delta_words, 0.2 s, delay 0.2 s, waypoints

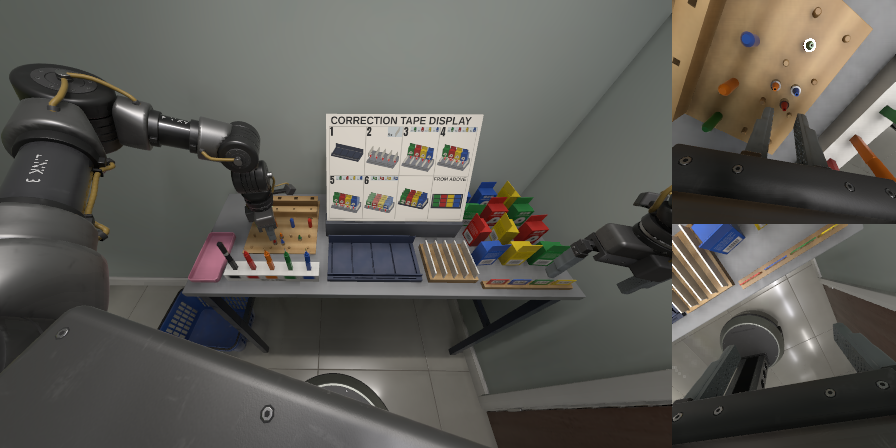R 478 387 198, 0 100 0, 96 0 -27, 110. L -197 533 425, 0 100 0, 33 0 -95, 25. Camera 597, 0 76 65, 100 0 0

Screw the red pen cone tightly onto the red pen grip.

R near 1 L down 3
